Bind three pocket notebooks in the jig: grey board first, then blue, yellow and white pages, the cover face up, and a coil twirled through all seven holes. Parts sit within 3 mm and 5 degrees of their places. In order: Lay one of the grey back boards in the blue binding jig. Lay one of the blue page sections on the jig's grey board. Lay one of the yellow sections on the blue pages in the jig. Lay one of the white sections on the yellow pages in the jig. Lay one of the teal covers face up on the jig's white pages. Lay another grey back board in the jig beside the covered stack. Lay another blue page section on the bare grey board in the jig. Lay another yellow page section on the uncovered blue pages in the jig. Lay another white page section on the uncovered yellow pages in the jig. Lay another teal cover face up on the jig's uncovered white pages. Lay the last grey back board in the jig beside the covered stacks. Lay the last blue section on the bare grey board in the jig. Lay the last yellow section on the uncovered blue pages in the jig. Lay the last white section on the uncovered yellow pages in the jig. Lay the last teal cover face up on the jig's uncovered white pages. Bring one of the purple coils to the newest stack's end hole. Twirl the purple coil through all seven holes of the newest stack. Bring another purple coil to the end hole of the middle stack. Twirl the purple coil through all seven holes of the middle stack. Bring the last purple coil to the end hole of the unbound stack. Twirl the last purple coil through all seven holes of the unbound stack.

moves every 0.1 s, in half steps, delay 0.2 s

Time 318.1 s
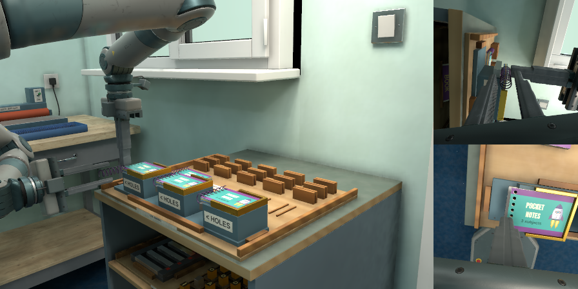C513 R438570494500600500569500428000e485475429 L429572485573500569481404520029e348566516

L500498498449500451500
L500498498416500421500
L500500498398500403500e442538476
L498498498389500396500
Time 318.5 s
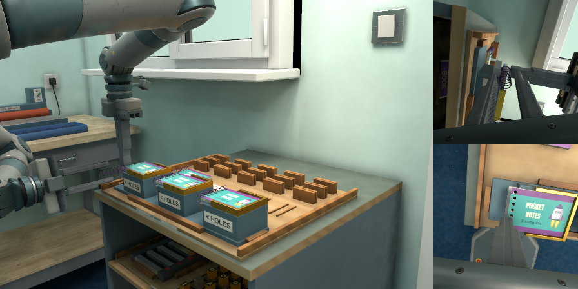C513 R438570494500600500569500428000e485475429 L429572486573500569468412534029e344569515

L498498498386500393500e448532473
L498498498386500393500
L500498498386500393500e453530468
L500498498386500393500
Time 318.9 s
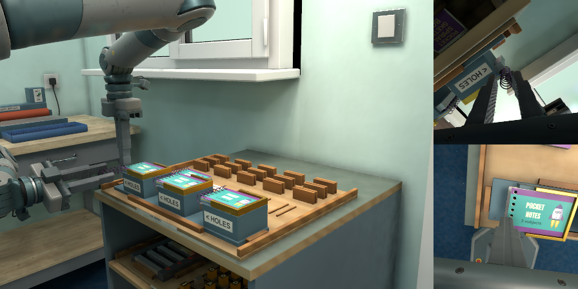C513 R438570494500600500569500428000e485475429 L429572486572500569433475570029e335574510

L500498498386500393500e457526468
L500498498386500393500
L500498498386498393500e463522465
L500500498386498393500
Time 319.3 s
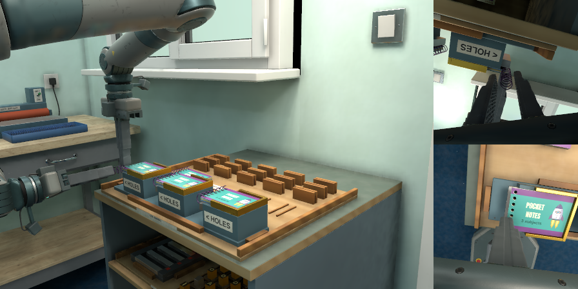C513 R438570494500600500569500428000e485475429 L429572486573500569444558559029e327579504

L500500498386500393500e465522465
L498500498386500393500
L498498498386500393500e465518466
L497498496384500393500
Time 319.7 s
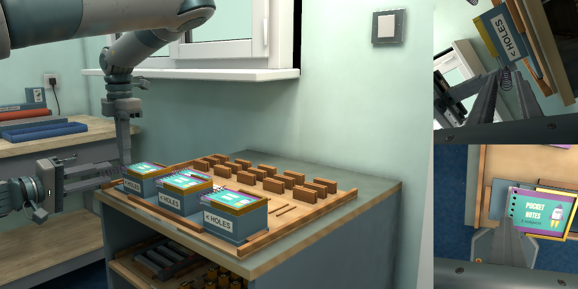C513 R438570494500600500569500428000e485475429 L429572486572500569494600507029e321583498

L499498496384500393500e471516464
L499498496384500393500
L500498498386500393500e473516463
L500498498386500393500
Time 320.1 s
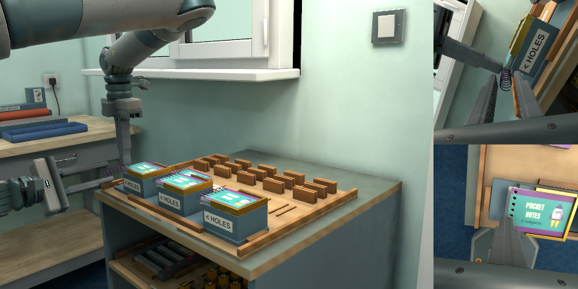C513 R438570494500600500569500428000e485475429 L429572485572501569548571449029e315586491

L500498498386500393500e472514461
L500498498386500393500
L500498498386500393500e474512459
L500500498384500393500
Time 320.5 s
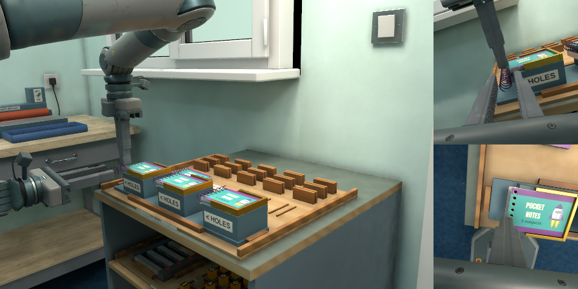C513 R438570494500600500569500428000e485475429 L429572485573500569568492427029e311589484

L500498498384500393500e478510459
L500498498384500393500
L498498498386500393500e480510456
L498500498405500410500
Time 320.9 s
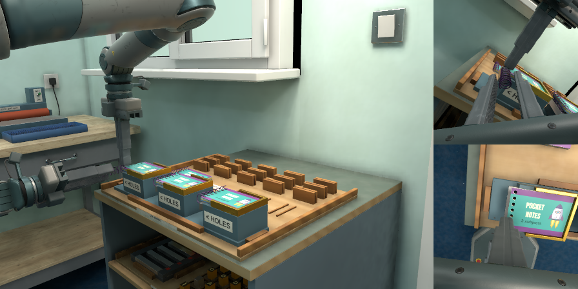C513 R438570494500600500569500428000e485475429 L429572486573500569540419458029e307591477

L498498498439500442500
L500498498
L500498498
hold
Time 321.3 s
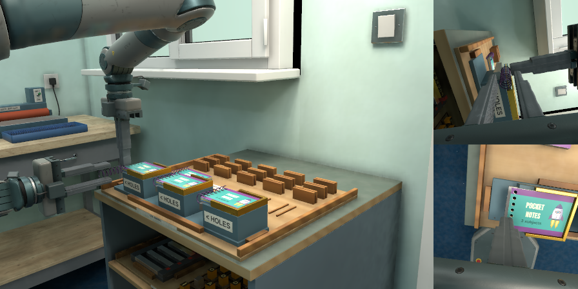C513 R438570494500600500569500428000e485475429 L429572486573500569497400503029e304592472

hold
L500498498500500500489
hold
hold
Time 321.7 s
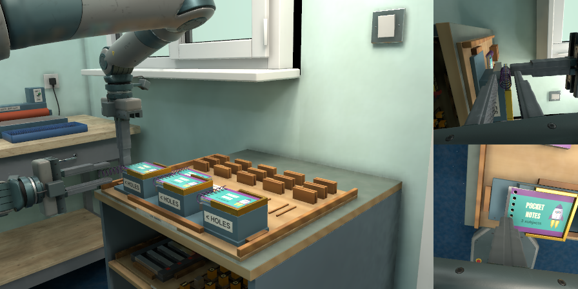C513 R438570494500600500569500428000e485475429 L429572485573500569495400505025e304592471

hold
L500498498503500504500
R499496496 L500498498516500516500
R499492496 L500498498537500533500e511496521
R498490498 L500498500563500558500
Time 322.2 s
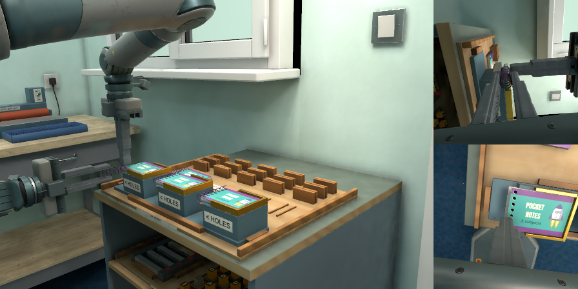C513 R438570494500600500569500428000e485475429 L429572485573500569497400503020e304592471

L500500500586500579500e522490543
L502500500599500591500
L500500500607500598500e527488549
L500498500607500600500
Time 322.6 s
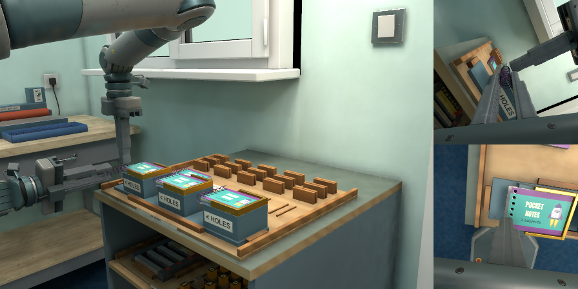C513 R437569494500600499569500428000e485474429 L429572486573500569533413465020e307591477

L500498500609500600500e529486548
L502498500609500600500
L502498500609500600500e531484548
L502498500609500600500
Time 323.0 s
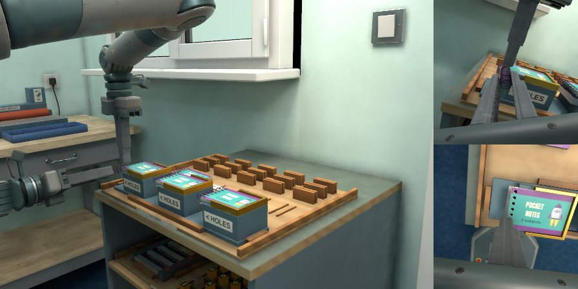C513 R437569494500600499569500428000e485474429 L429572486573500569566475430020e310589484

L500498500609500602500e533482546
L502498500609500602500
L502498500609500600500e537480545
L502498500609500600500
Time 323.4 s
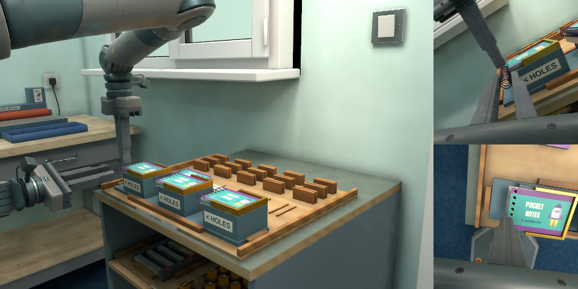C513 R437569494500600499569500428000e485474429 L429572486573500569558554439020e315586491

L500498500609500600500e536478543
L500498500609500600500
L500498500609500600500e538476541
L500498500609500600500
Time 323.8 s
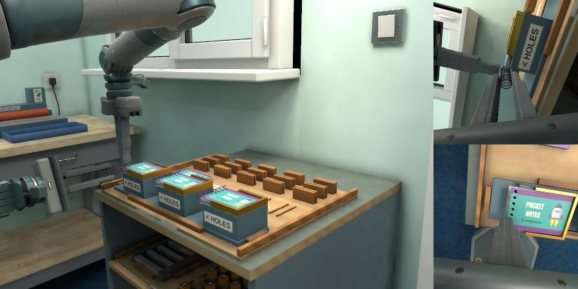C513 R437569494500600499569500428000e485474429 L430572486573500568513598487020e320583498

L502498500609500602500e544474540
L502498500609500602500
L502498498609500600500e548472538
L502498498609500600500
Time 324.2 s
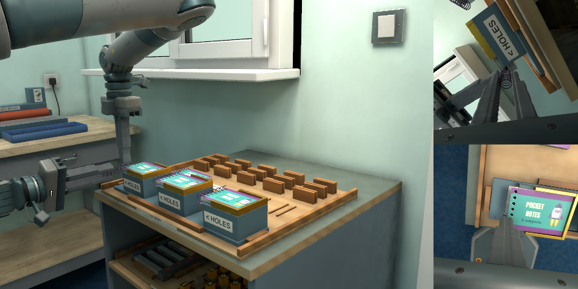C513 R437569494500600499569500428000e485474429 L430572487573500568459580543020e326580504

L502498500609500600500e549468536
L500498500609500602500
L500498500609500602500e553464535
L500498500607500600500
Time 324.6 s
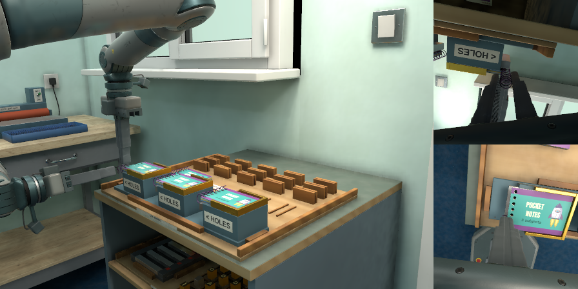C513 R437569494500600499569500428000e485474429 L430572487573500569432512572020e333575510

L502498500607500600500e559462532
R500500498 L502498500609500600500
R500502498 L502498498605500599500
R500506498 L500498498586500581500
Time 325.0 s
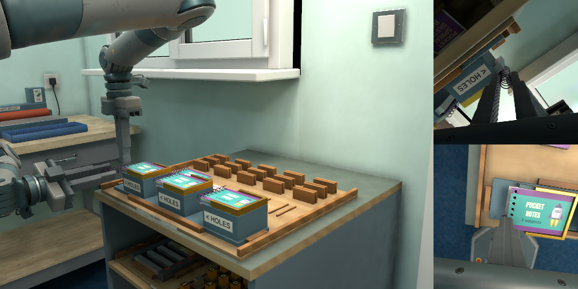C513 R437569494500600499569500428000e485474429 L430572487573500569447436556020e342569515

R499508496 L500498498563500560500e513490506
L500498498537500535500
hold
hold
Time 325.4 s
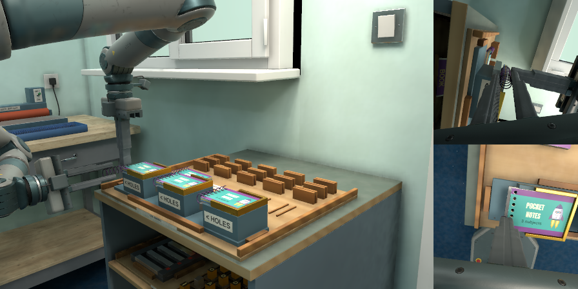C513 R438570494500600499569500428000e485475429 L431572487573500569479405523020e346567516

hold
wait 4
L502498498
hold
hold
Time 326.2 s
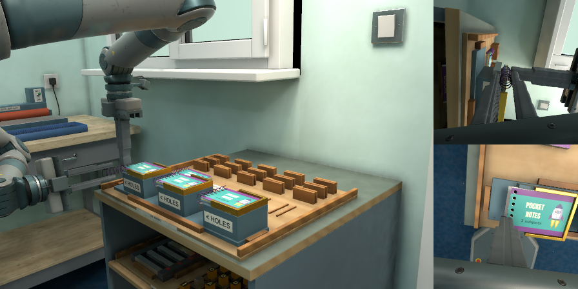C513 R438570494500600499569500428000e485475429 L431572487572501569481404520020e345567516

L500498498500500500509
hold
hold
hold
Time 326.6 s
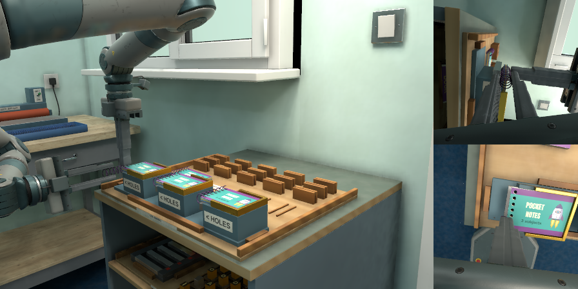C513 R438570494500600499569500428000e485475429 L431572487572501569481404520029e346567516

L500498498481500482500
L500498498449500451500
L500500498416498421500e452532476
L498500498398498403500
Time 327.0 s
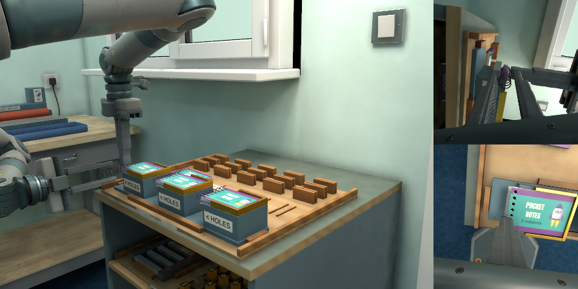C513 R438570494500600499569500428000e485475429 L431572487572501569473408529029e344568515

L498498498391498396500e445536469
L498498498388500392500
L500498498386500393500e451532468
R500502498 L500498498386500393500
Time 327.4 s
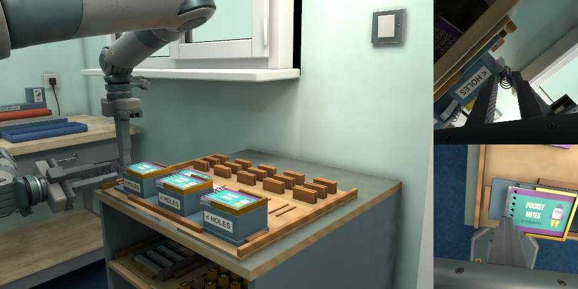C513 R438570494500600500569500428000e485475429 L431572487572501569436464567029e335574510

L500498498386498393500e457528466
L498498500386498393500
L498500500386498393500e459524465
L500500498386500393500
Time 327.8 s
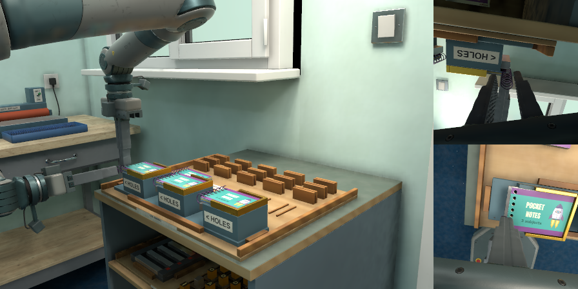C513 R438570494500600499569500428000e485475429 L431572487572501569439548563029e328579504

L500500498386500393500e463524463
L500498498386498393500e464522461
L500498498384498393500
L500498498384498393500e466520458
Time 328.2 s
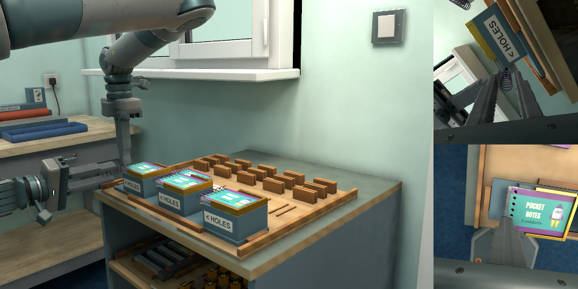C513 R438570494500600499569500428000e485475429 L431572487572501569486598514029e321583498

L499500496386500393500e466520460
L500498498386500393500
L500500498386500393500e470518458
L498498498386498393500e472516455
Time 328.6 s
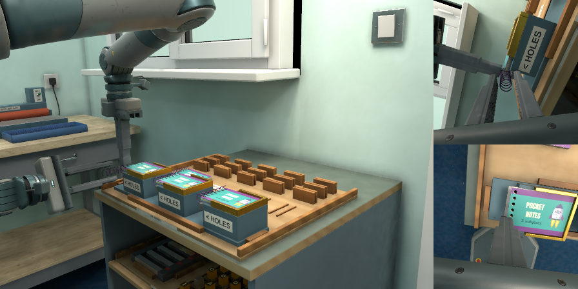C513 R438570494500600499569500428000e485475429 L431572487573501569547572449029e316587491

L498500498386498393500
L498498498384498393500e473514453
L500498498386500393500
L500498498386500393500e478514455
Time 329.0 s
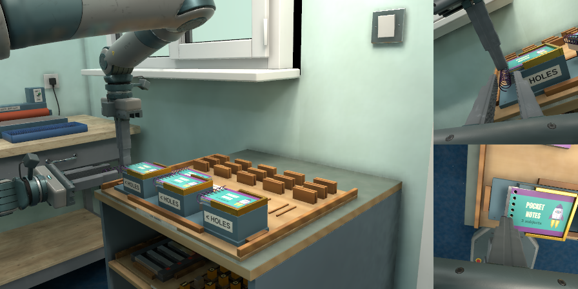C513 R438570494500600499569500428000e485475429 L431572487572501569569504428029e311589483

L500500498386500393500
L500500498386500393500e479512452
L500498498384500393500
L500498498384500393500e481510450
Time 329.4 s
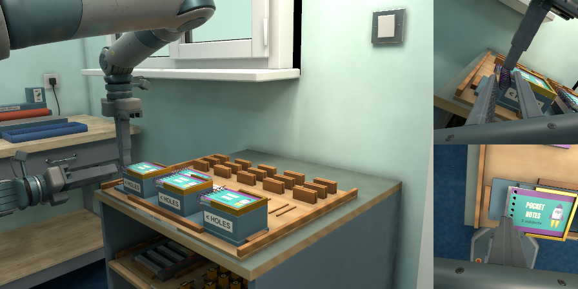C513 R438570494500600499569500428000e485475429 L431572487573500569547426451029e307592475

L498498498405500410500
L498500498439500442500
hold
L500500498488500489500
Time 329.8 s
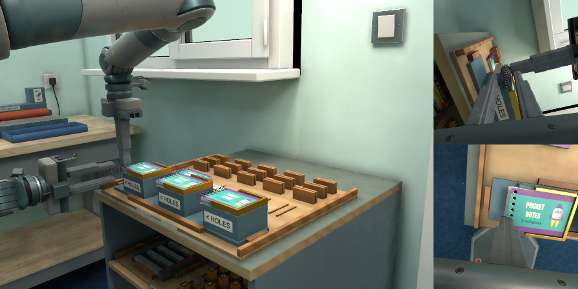C513 R438570494500600499569500428000e485475429 L431572487573500569500400500029e304593467

hold
hold
hold
L498498498502500500489
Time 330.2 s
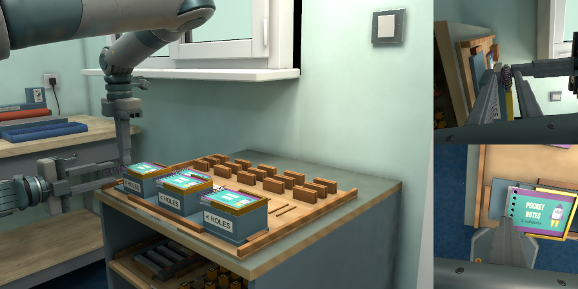C513 R438570494500600499569500428000e485475429 L431572487573500569495400505029e304593466

hold
hold
hold
L500498498503500504500
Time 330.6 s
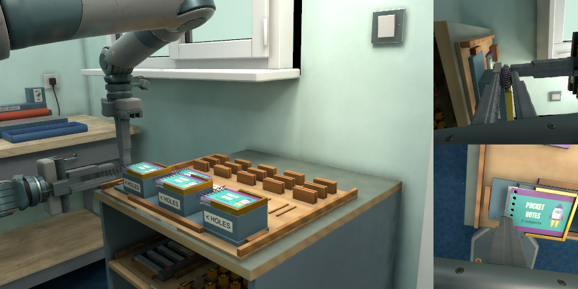C513 R438570494500600499569500428000e485475429 L431572487573499568495400505019e304593466

R498496498 L500498498516500516500e508498515
R498490498 L500498500535500534500
L500498500563500558500e515492538
L500498500584500579500
L500498500599500591500e522488556
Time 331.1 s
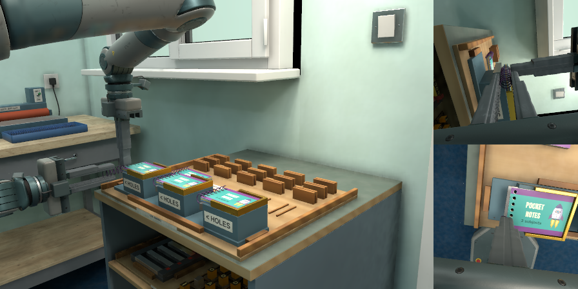C513 R438569494500600499569500428000e485474429 L431572487573500568506400494019e305593469

L500498502607502598500
L500498502609502600500e525486561
L500498502607500602500
L500500500607500600500e529486552
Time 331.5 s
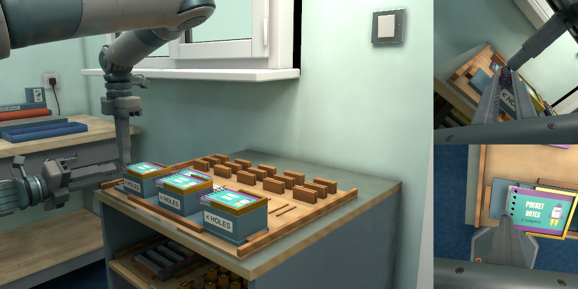C513 R437569494500600499569500428000e485474429 L431572487573500568550431447019e307591478

L500498500609500600500
L500498500609500600500e531482552
R500498498 L500498500609500602500
L500498500609500602500e535480550
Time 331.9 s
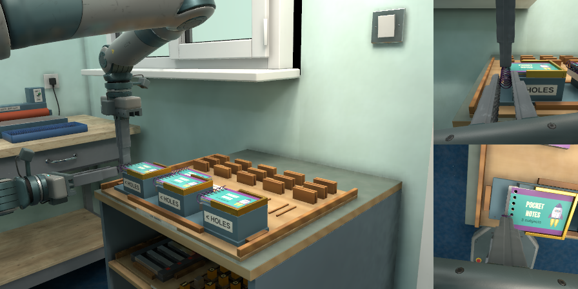C513 R437569494500600499569500428000e485474429 L431572488573500568568506427019e312589485

L500498500609500602500
L500498500609500600500e535480548
L500498500609500600500
L500498500609500600500e539478545
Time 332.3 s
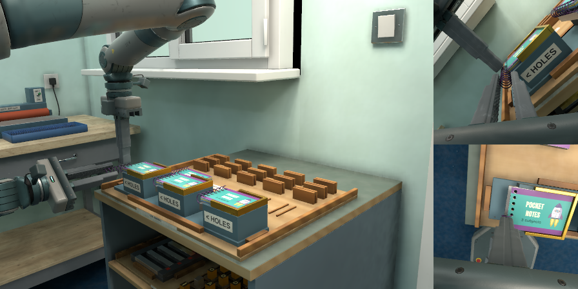C513 R437569494500600499569500428000e485474429 L431572488573501569543577453019e316586493

L502496500609500600500
L502496500609500602500e541474545
L502498500607500602500
L502498500609500602500e542472543
